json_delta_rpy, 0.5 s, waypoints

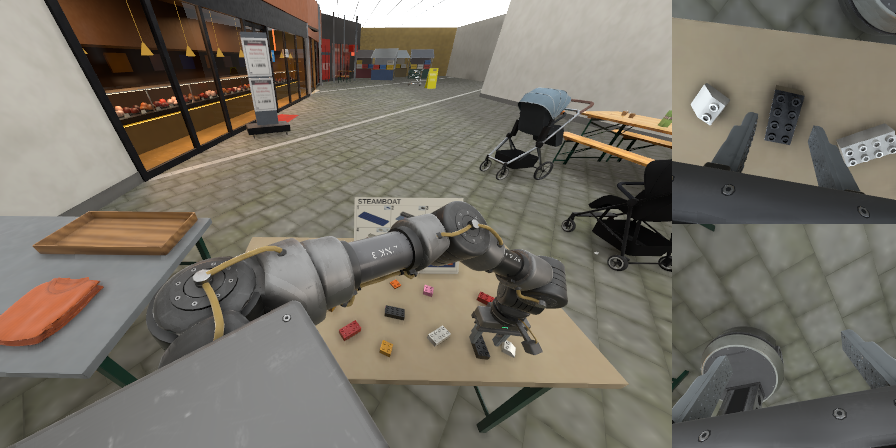R 486 -399 162, 0 0 -100, 0 -100 0, 110. L 632 110 53, 0 0 -100, -75 66 0, 52. Base. Head 56 36. Camera 98 73 697, 45 67 -59, 83 -55 0

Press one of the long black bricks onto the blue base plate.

{"right": {"position": {"x": 0.6, "y": -0.4, "z": 0.2}, "rotation": {"roll": 0.0, "pitch": 0.1, "yaw": 0.0}}, "left": {"position": {"x": 0.9, "y": 0.6, "z": -32.6}, "rotation": {"roll": -0.6, "pitch": -0.5, "yaw": 0.4}}, "base": {"forward": -0.1, "left": 0.0, "turn_left": 0.0}}
